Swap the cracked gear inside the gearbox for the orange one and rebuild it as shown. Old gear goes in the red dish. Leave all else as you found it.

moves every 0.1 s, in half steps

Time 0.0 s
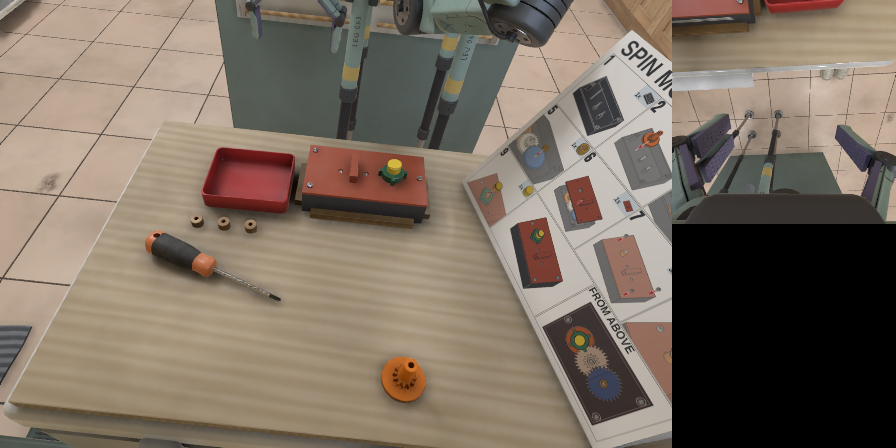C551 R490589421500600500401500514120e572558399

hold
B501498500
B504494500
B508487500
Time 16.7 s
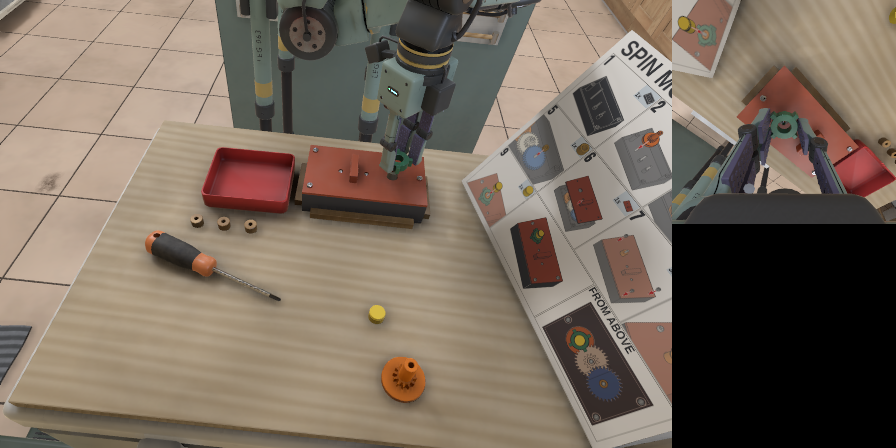C551 R531599366500600500424500435034e579565438

R514472442
R522494412
R525510398500500500500
R526518394
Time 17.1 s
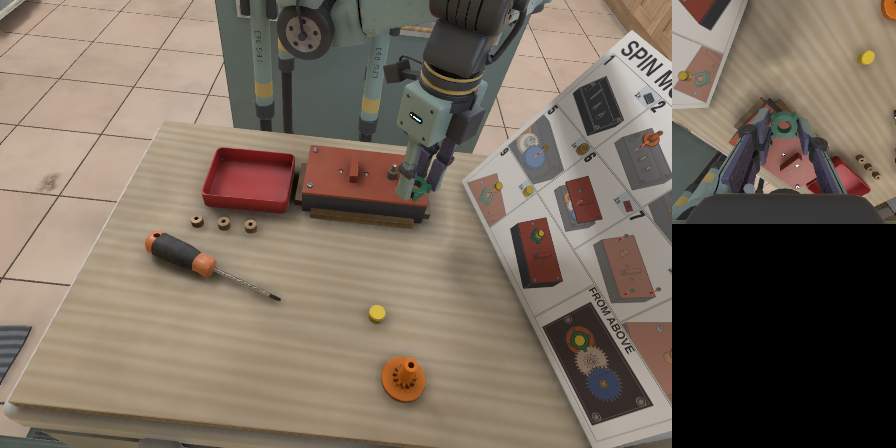C551 R535598347500600501424500435034e575563426

R526524396
R528530395
R527534400
R527540398
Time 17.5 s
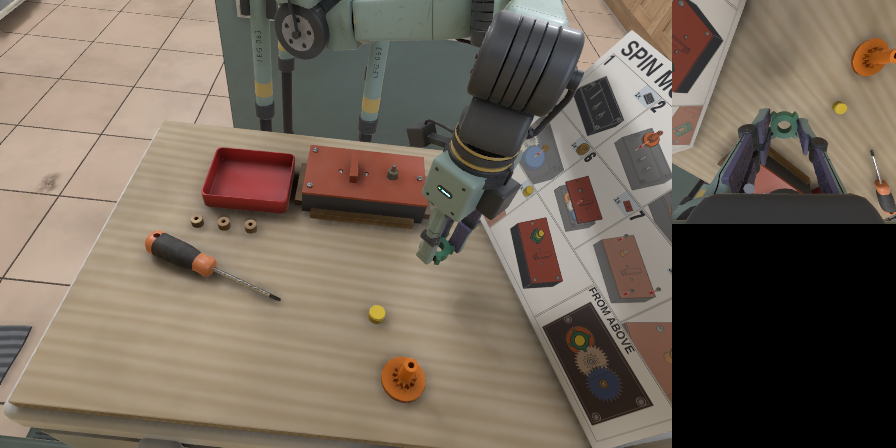C551 R541604326499600501424500435034e569567410

R524544406
R522546412
R517546431
R513546450
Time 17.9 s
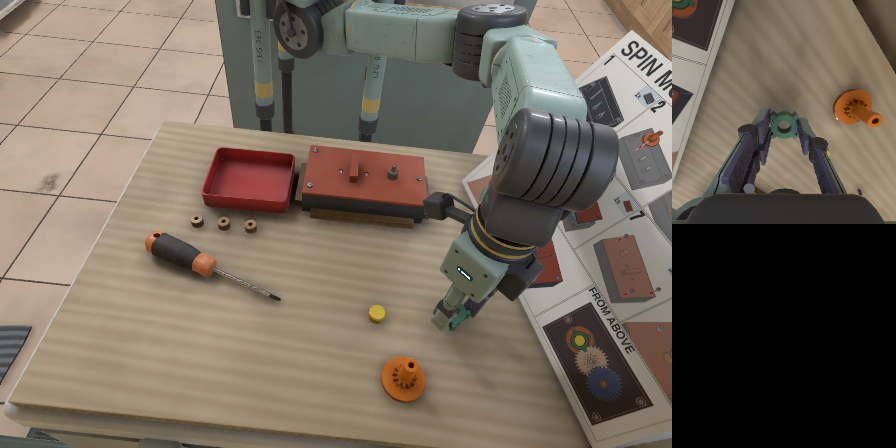C551 R545613310499600501424500435034e561572396

R507538475
R503530492498500498516
R500516498
hold
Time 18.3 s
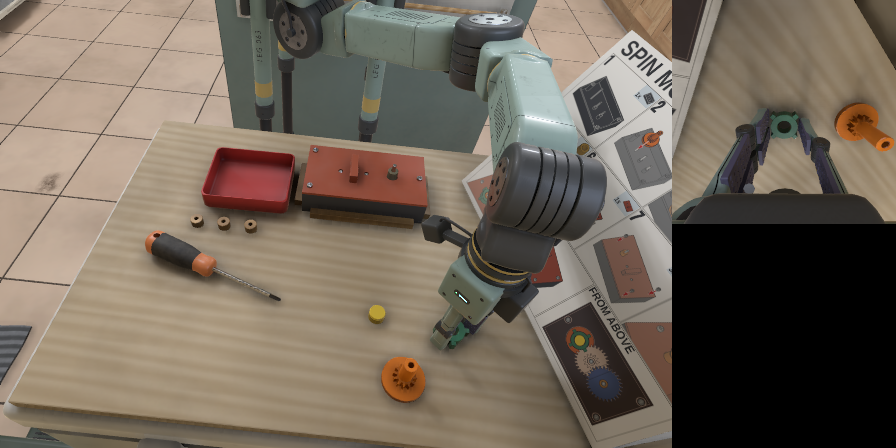C551 R546619307501600500424500435041e560575395

hold
hold
hold
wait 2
R499474508500506502468
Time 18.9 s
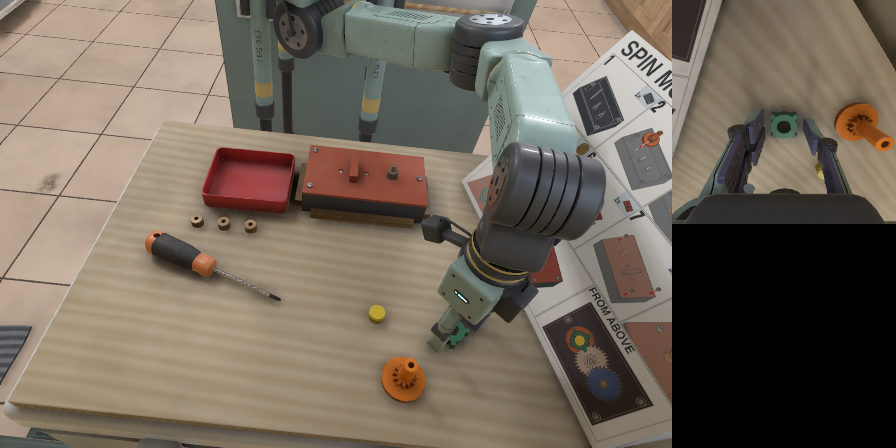C551 R546618307500600500423500436050e560575395

R499448520500516502500
R497434549500528500500
R494438577500536500500
R493444600500542500500
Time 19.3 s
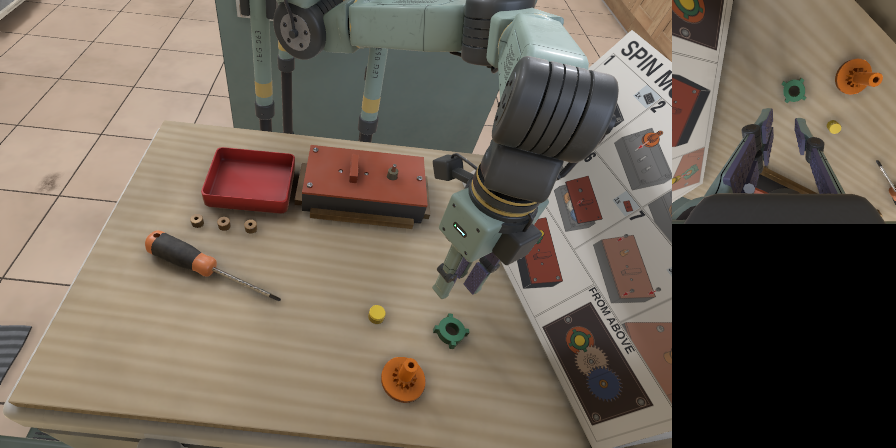C551 R545605319500600499411500454024e565569402

R492456604502542500500
R491466610502544500500
R491472610502544502500
R491480614502542502500e534494586
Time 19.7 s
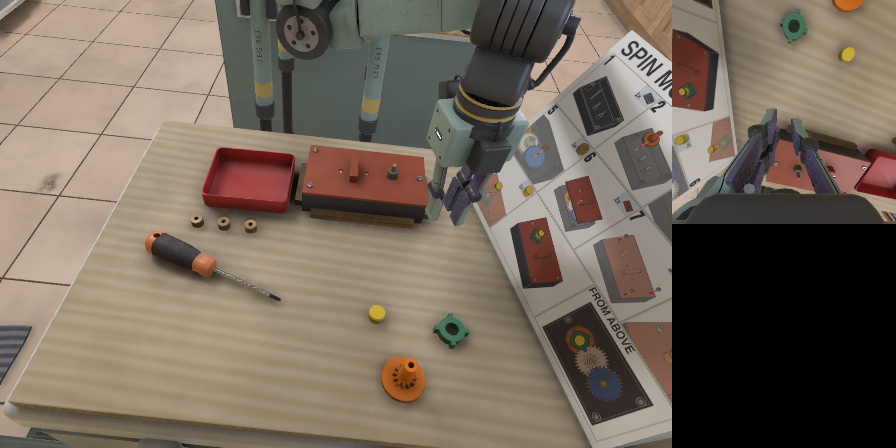C551 R543598342500600499401500484018e574567420

R491488612502542500500e525478598
R492502606504540499500e522488592
R492516590504534501500e522512572
R495538555502522502500e518528544
